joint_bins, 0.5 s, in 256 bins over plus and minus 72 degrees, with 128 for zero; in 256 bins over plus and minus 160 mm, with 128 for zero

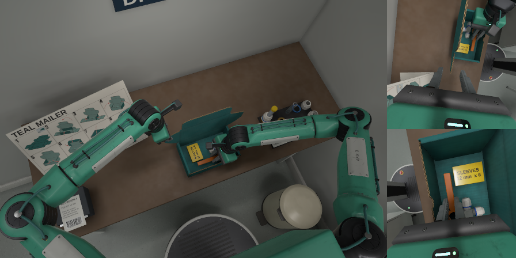R joints 70 42 -101 112 72 -56 -19, 477 -104 41, 0 32 -95, 100 0 0, 15. L joints 91 34 -95 100 97 -70 -26, 586 66 235, 0 -30 -95, -100 0 0, 43. Torso joints 700. Base. Camera 270 161 1163, 30 -19 -94, -36 -93 8

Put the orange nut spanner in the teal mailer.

126 127 127 125 127 130 127 67 128 128 128 128 128 128 128 101 128 128 128 128
